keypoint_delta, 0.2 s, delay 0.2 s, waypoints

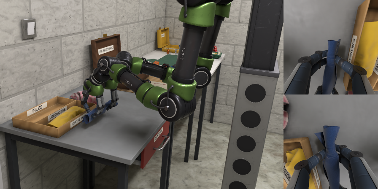R -137 517 1312, -3 100 1, 92 3 -39, 12, tips 0 -17 146, 12 12 148, -12 10 148. L -186 507 1189, -3 100 1, -92 -4 38, 8, tips 0 14 145, 12 -11 147, -12 -13 146. Base. Camera 1381, 2 33 94, 100 -5 0

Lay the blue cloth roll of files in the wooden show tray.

R500499500511501496489501505t500517493i500487495m500487494 L500500499509500498493500504t500497499i500503499m500504499 B504516500
